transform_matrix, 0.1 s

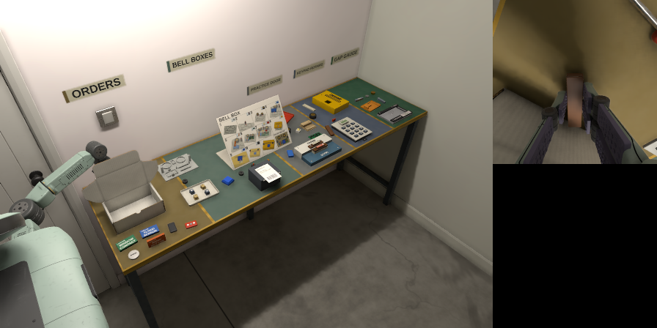R 666 -425 37, -14 -10 -98, 60 -80 0, 22. Base. Camera -671 -258 1221, 63 -42 -65, -57 -82 -2
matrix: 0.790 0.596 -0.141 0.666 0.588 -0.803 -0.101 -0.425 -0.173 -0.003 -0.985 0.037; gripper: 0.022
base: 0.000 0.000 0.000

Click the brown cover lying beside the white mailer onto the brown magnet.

matrix: 0.821 0.560 -0.113 0.679 0.550 -0.828 -0.109 -0.421 -0.154 0.028 -0.988 0.066; gripper: 0.016
